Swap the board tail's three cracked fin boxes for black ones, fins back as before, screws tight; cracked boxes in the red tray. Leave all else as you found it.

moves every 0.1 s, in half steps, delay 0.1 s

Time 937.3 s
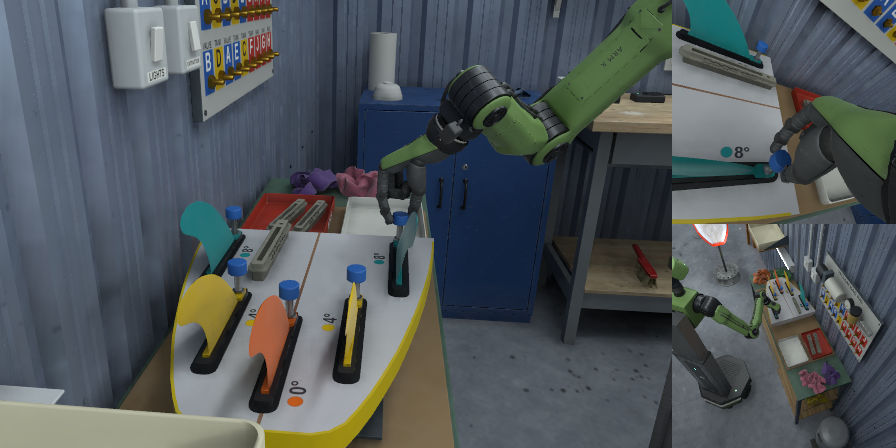C522 R528584470500600500418500558002t503534624i528559626m507544570r490542562e593559511

Rt511507498i493492496
Rt511508497i493491496
Rt511509497i494490496
Rt510511497i496489497
Rt508512497i498489497
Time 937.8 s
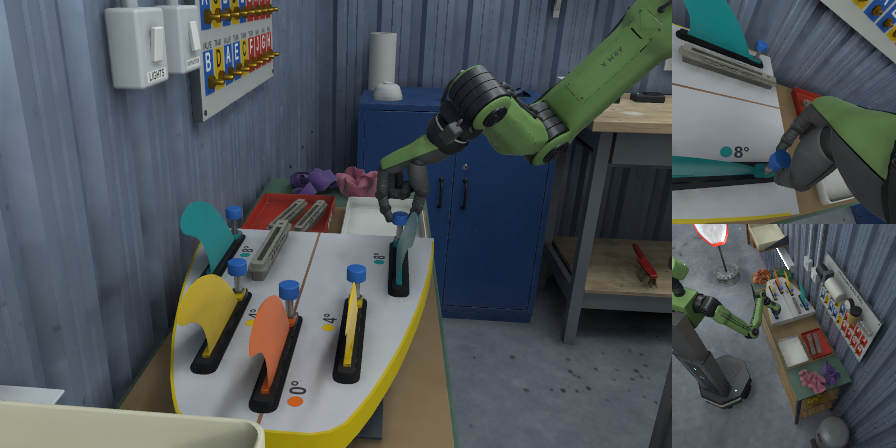C522 R528584470500600500418500558010t512529624i517564626m507544570r490542562e593560511

Rt504500500i499501500
Rt502496500i499503500
Rt501495500i499504500
Rt497497500i502503500
Rt491500500i509500500
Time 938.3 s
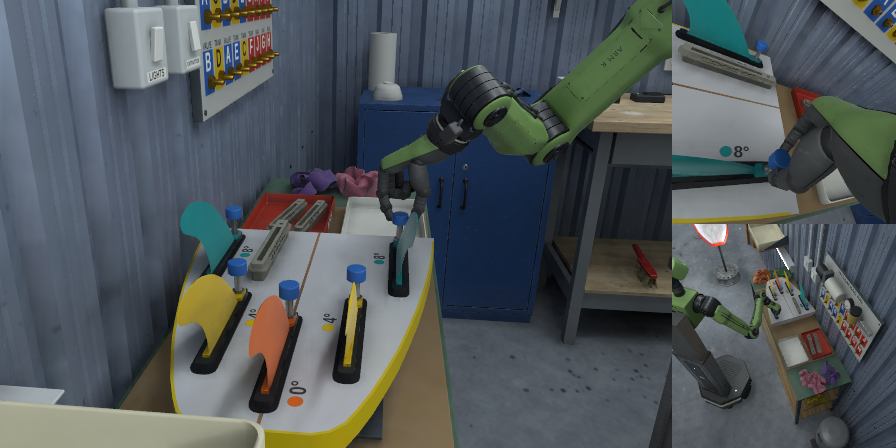C522 R528584470500600500418500558015t516525625i515567626m507544570r490542562e593560511

Rt485505500i514496500
Rt486508499i514493499
Rt493508499i507492499
Rt502509499i499491498
Rt508511500i494489498
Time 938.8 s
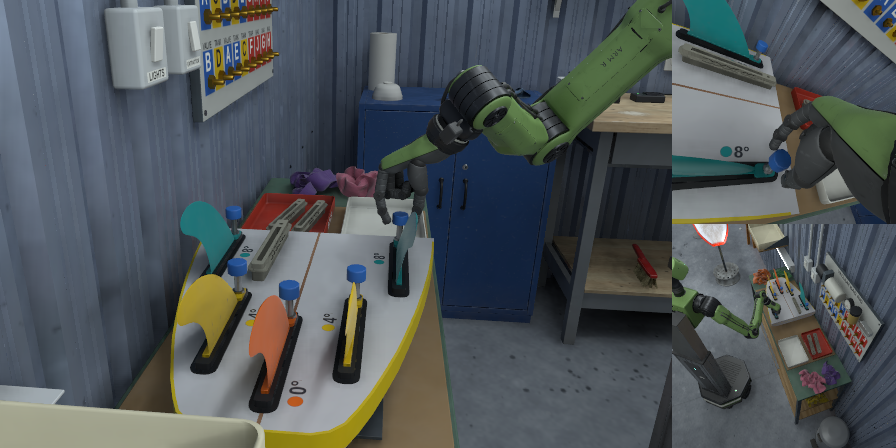C522 R528584470500600500418500558005t499532624i531560625m507544570r490542562e593560511

Rt508510499i493489497
Rt509506500i495492498
Ri494492497
Rt511505499i494493497
Rt511506498i493492496
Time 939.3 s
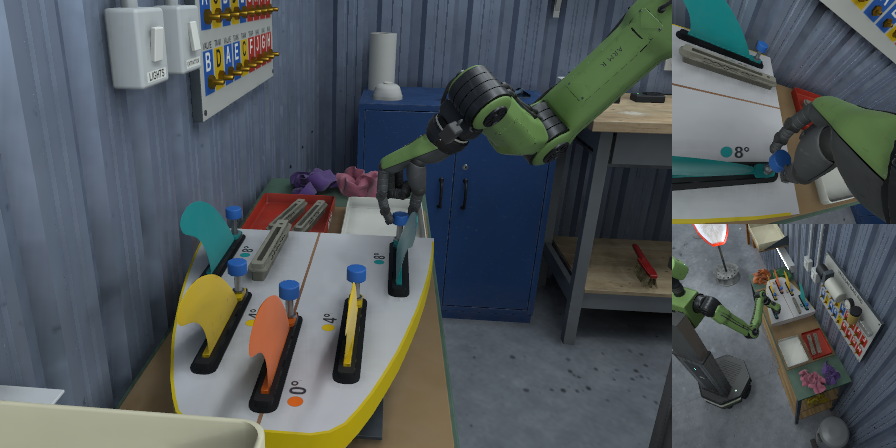C522 R528584470500600500418500558002t503534625i528559626m507544570r490542562e593559511

Rt512507497i494492496
Rt512509497i494491496
Rt511510497i495490497
Rt509511497i496489497
Rt507512497
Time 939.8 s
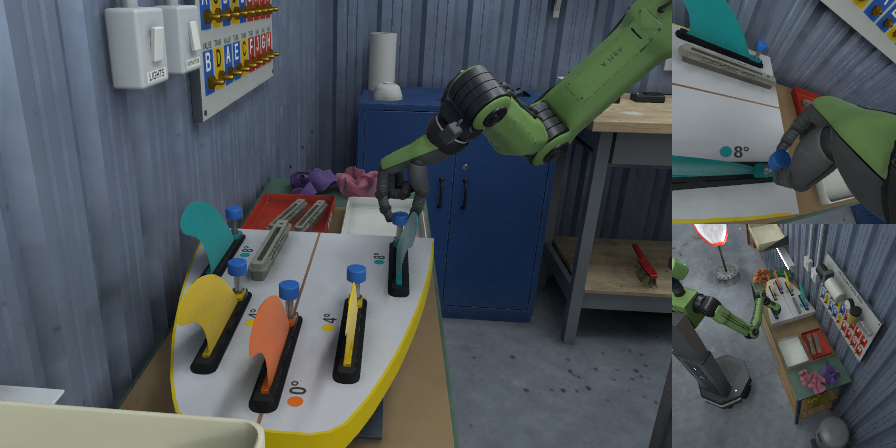C522 R528584470500600500418500558010t512529625i518564626m507544570r490542562e593560511

Rt503498500i498502500
Rt502495500i499505500
Rt499496500i500504500
Rt493498500i506502500
Rt486503500i512497500
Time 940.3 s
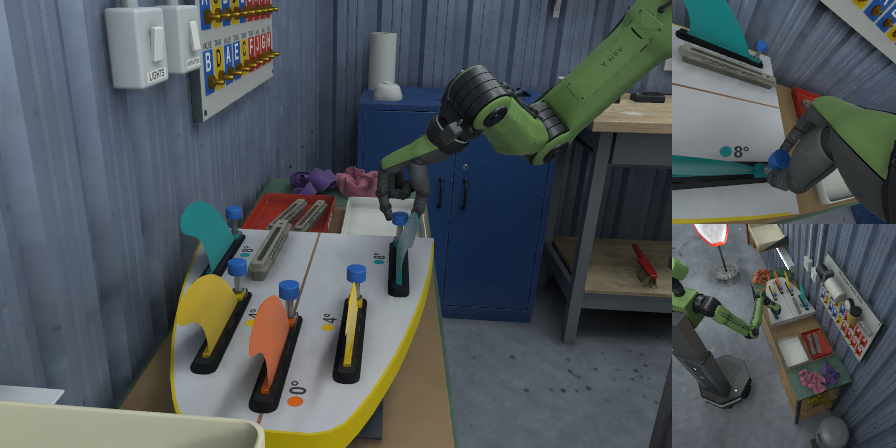C522 R528584470500600500418500558016t516525625i515568626m507544570r490542562e593560511

Rt485507500i515493500
Rt490508499i510492499
Rt498509499i502492499
Rt505510499i495490498
Rt509511499i494489497
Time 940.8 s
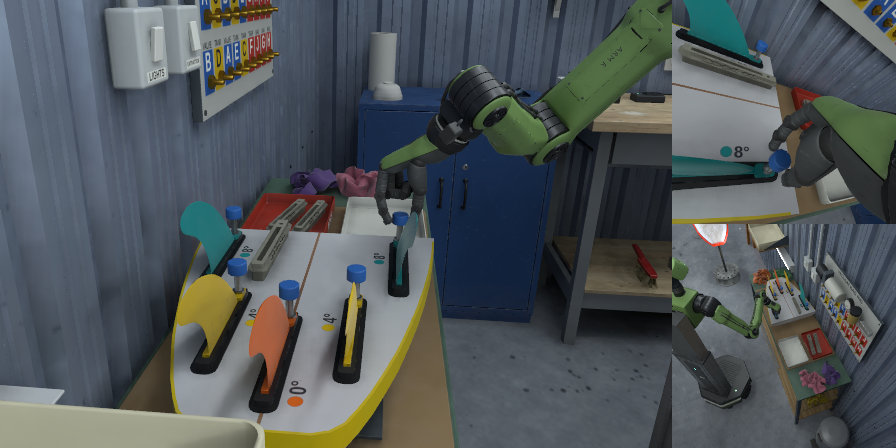C522 R528584470500600500418500558004t500533624i531560625m507544570r490542562e593560511

Rt509506500i494491498
Rt510505499i495492497
Ri494492497
Rt510506498i494492496
Rt511507498i493492496
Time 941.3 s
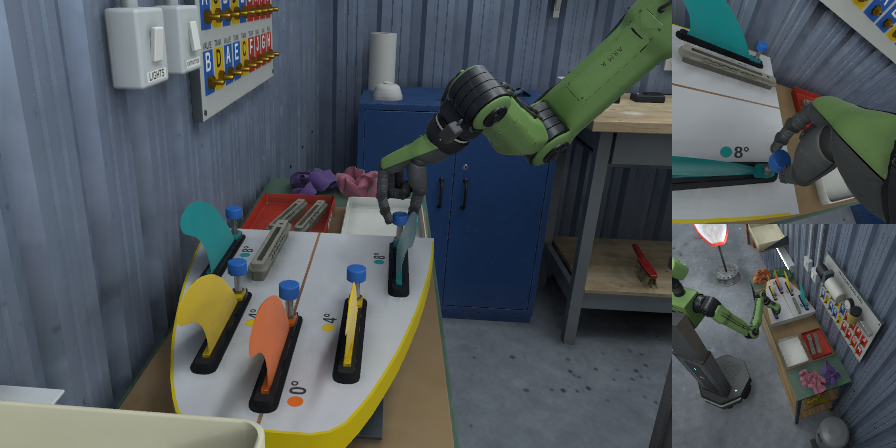C522 R528584470500600500418500558004t504533624i527560626m507544570r490542562e593560511

Rt511508497i493491496
Rt511510497i494490497
Rt510511497
Ri499489497
Rt503499500i498501500
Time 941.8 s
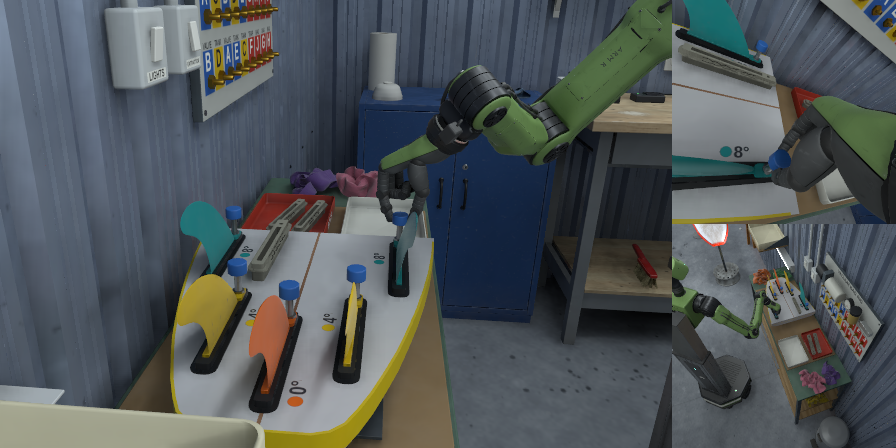C522 R528584470500600500418500558010t513529625i516564626m507544570r490542562e593560511

Rt502496500i499504500
Rt501496500i499504500
Rt496497499i503503499
Rt489501499i510499499
Rt484505500i514495500
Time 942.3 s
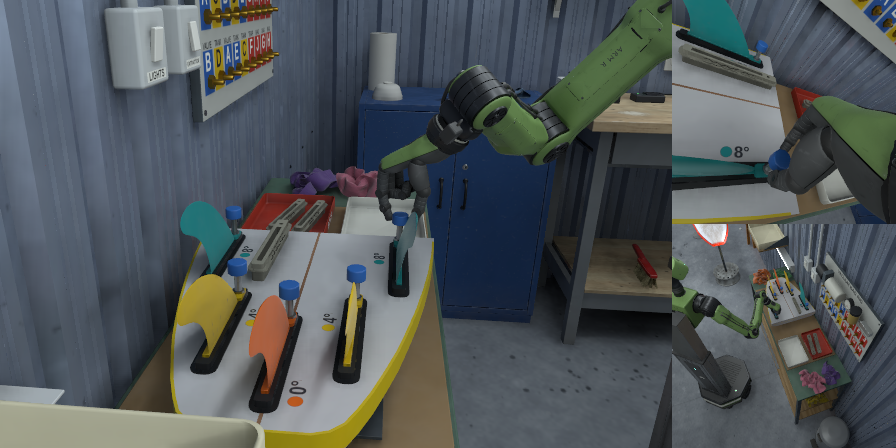C522 R528584470500600500418500558016t515525624i516568626m507544570r490542562e593560511

Rt486507500i513493500
Rt495508500i506492500
Rt504510499i498491498
Rt509512499i493489497
Rt510507500
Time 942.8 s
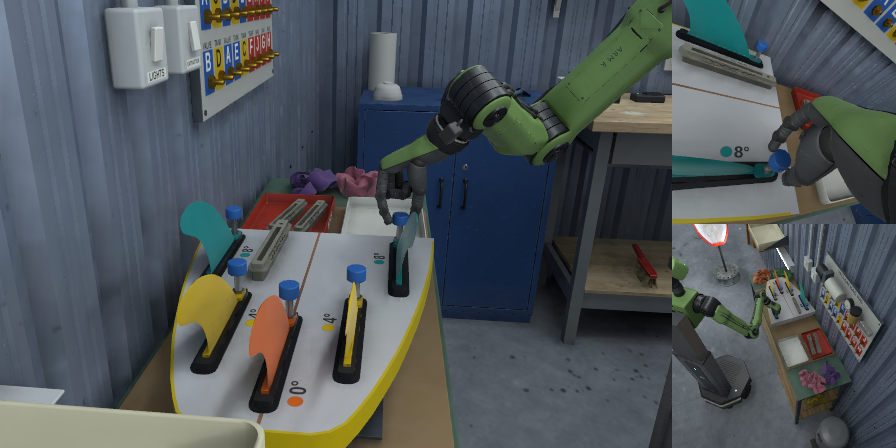C522 R528584470500600500418500558002t501534624i531559625m507544570r490542562e593560511

hold
Rt510506499i495492497
Rt510506498i494492497
Rt511506498i493492497
Rt511508497i493492496
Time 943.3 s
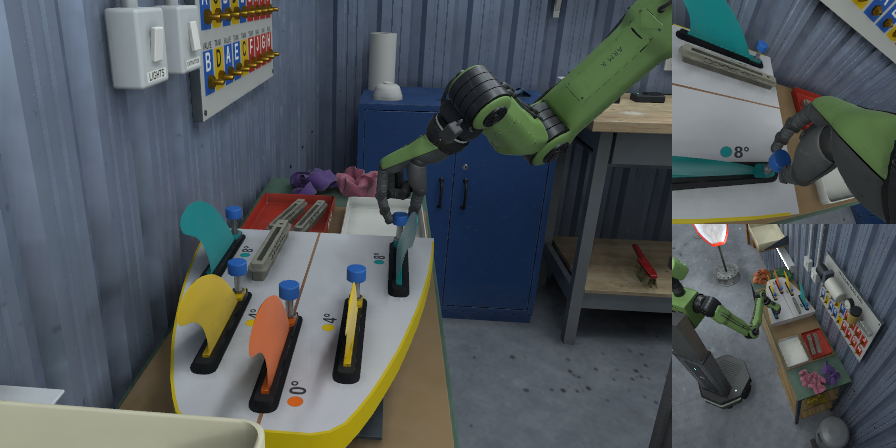C522 R528584470500600500418500558004t504533624i526560626m507544570r490542562e593560511

Rt512509497i494491496
Rt511510497i495490497
hold
Rt504500500i497500500
Rt502497500i498503500
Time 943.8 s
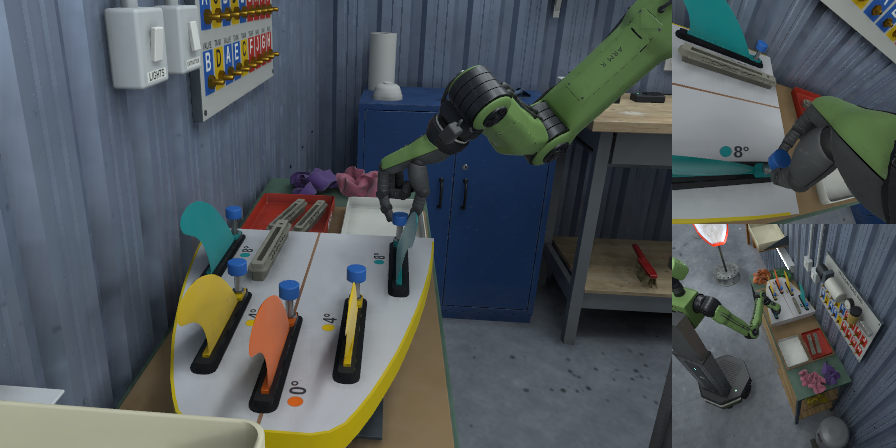C522 R528584470500600500418500558010t514529625i516564626m507544570r490542562e593560511

Rt502496500i499504500
Rt499497500i501503500
Rt492499500i508501500
Rt485503500i513497500
Rt485507499i514493499
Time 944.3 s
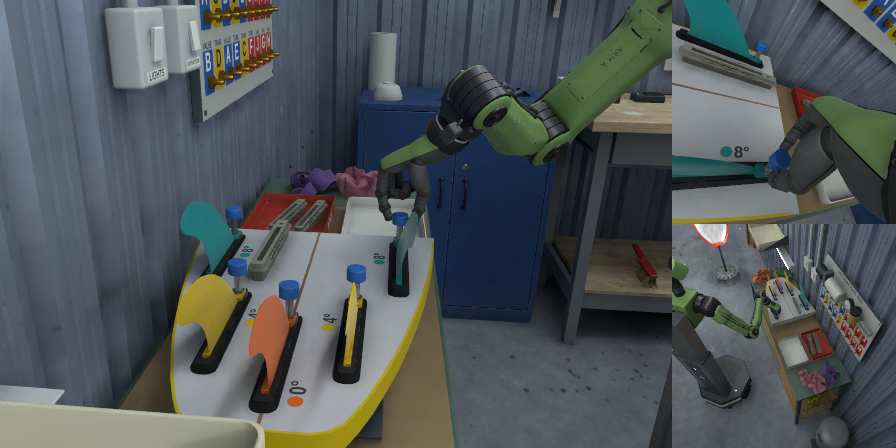C522 R528584470500600500418500558016t513524625i518568626m507544570r490542562e593560511

Rt491508499i508492499
Rt500509500i500491499
Rt507511500i495490498
Rt509511499i494489497
Rt509506499i495492497
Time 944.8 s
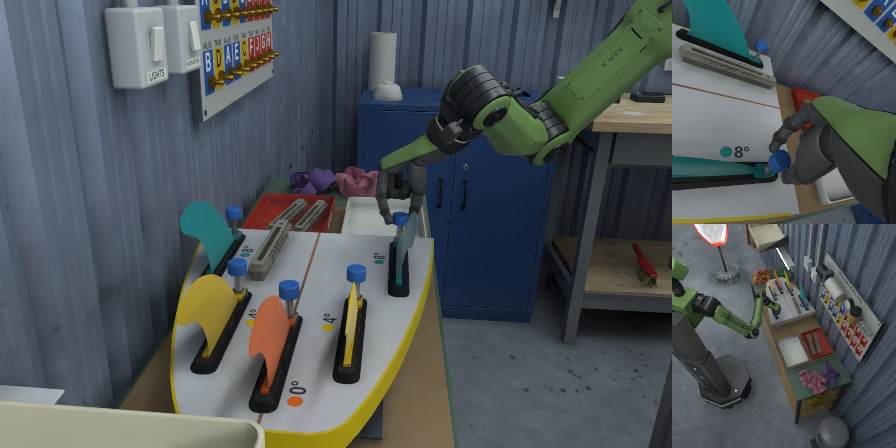C522 R528584470500600500418500558001t501535624i529558625m507544570r490542562e593560511

Rt509505499i495492497
Rt510505499i494492497
Rt510505499i493492497
Rt512506498i493492496
Rt512508497i493491496
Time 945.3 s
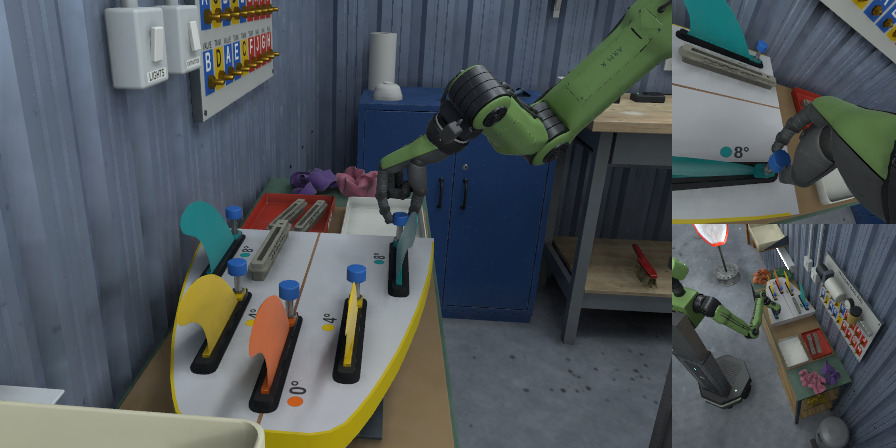C522 R528584470500600500418500558005t504533624i525561626m507544570r490542562e593560511

Rt512509497i495490496
Ri497489497
Rt508512497i499489497
Rt503498500i498501500
Rt502495500i499504500
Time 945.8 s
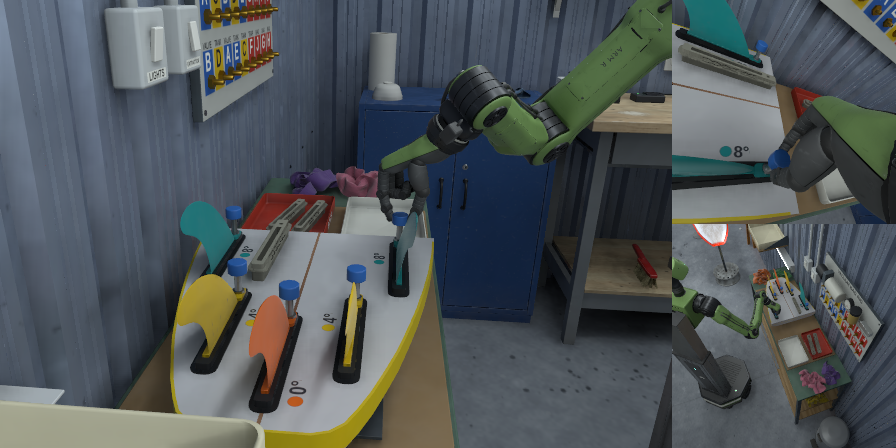C522 R528584470500600500418500558010t515529625i516564626m507544570r490542562e593560511

Rt500495500i499504500
Rt495498500i505502500
Rt488502500i511499500
Rt484506500i514494500
Rt488508499i511492499
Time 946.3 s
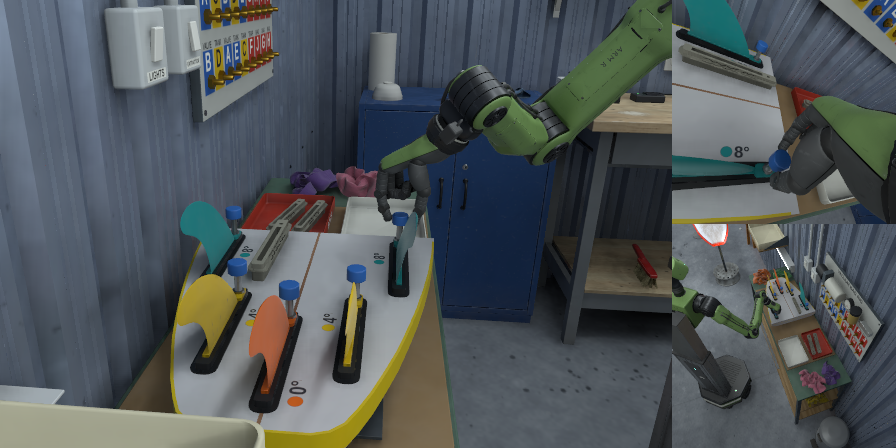C522 R528584470500600500418500558016t510524625i521568626m507544570r490542562e593560511

Rt496509499i504492499
Rt505511499i497490498
Rt509511499i494489497
Rt509506500i494491498
Rt509505500i494492498
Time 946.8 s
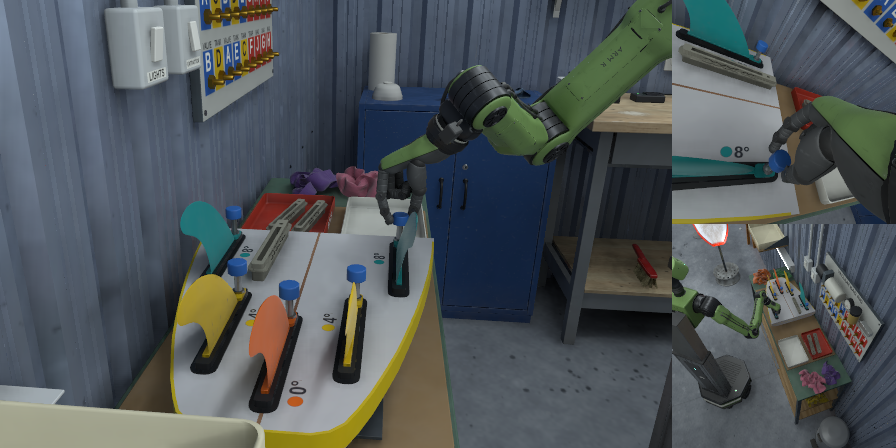C522 R528584470500600500418500558000t502535624i529558625m507544570r490542562e593560511

Rt510505499i494492497
Rt510506498i494492496
Rt511507498i494492496
Rt511508497i493492496
Rt512509497i494491496
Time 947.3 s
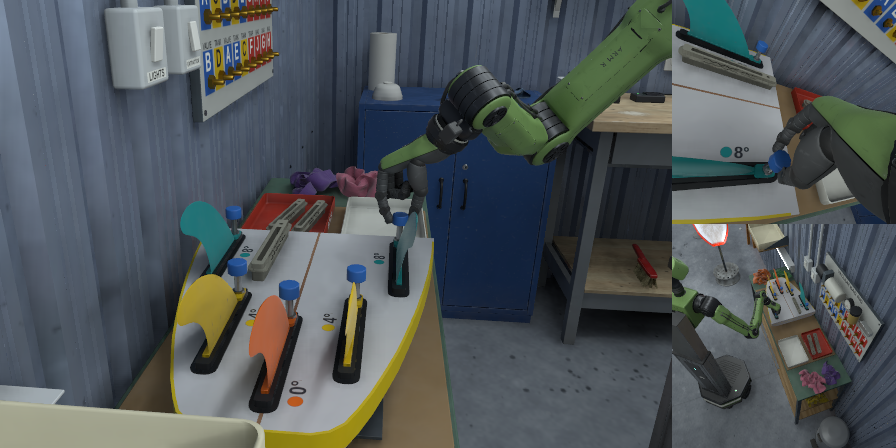C522 R528584470500600500418500558007t507531624i523562626m507544570r490542562e593560511

Ri495490497
Rt509511497
Rt504499500i498501500
Rt502497500i499503500
Rt501496500i499504500
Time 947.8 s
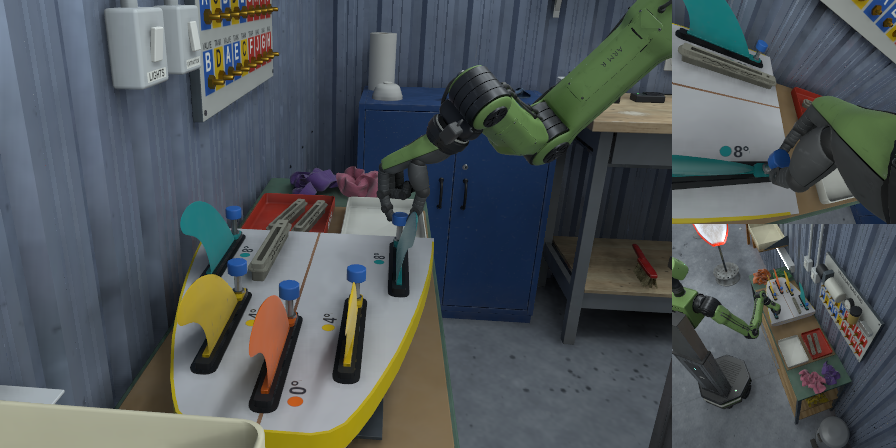C522 R528584470500600500418500558011t516528624i515564626m507544570r490542562e593560511

Rt497497500i502503500
Rt490500500i509500500
Rt485504500i514496500
Rt485507500i513493500
Rt493508499i507492499
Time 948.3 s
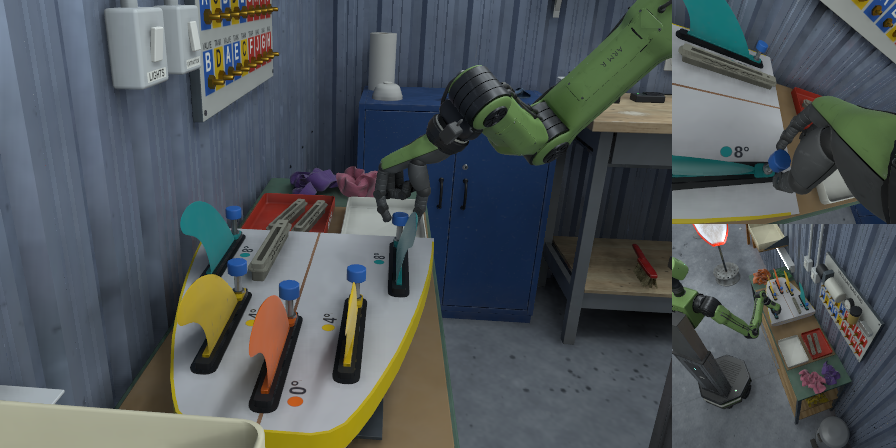C522 R528584470500600500418500558013t504527625i527565626m507544570r490542562e593560511

Rt502510499i499491498
Rt508511499i494489497
Rt509510499i494489497
Rt509505500i495492498
Rt509505499i494493497
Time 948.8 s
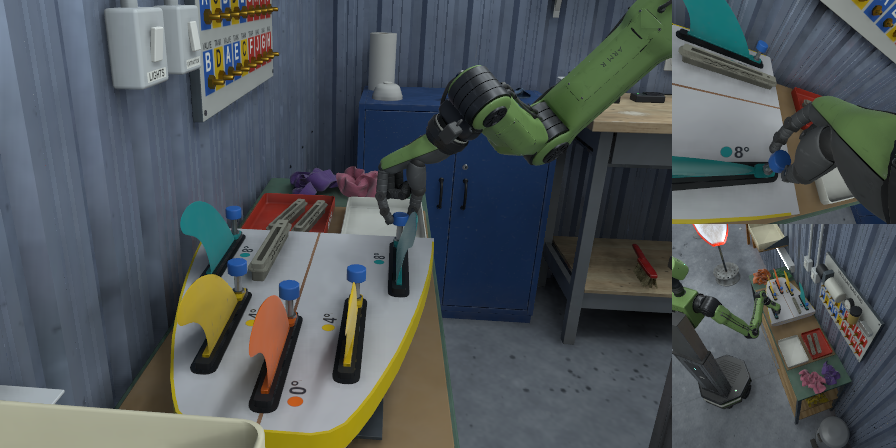C522 R528584470500600500418500558000t502536624i529558625m507544570r490542562e593560511

Rt510505499
Rt511506498i494492496
Rt511507498i493492497
Rt512508497i493491496
Rt511510497i494490497
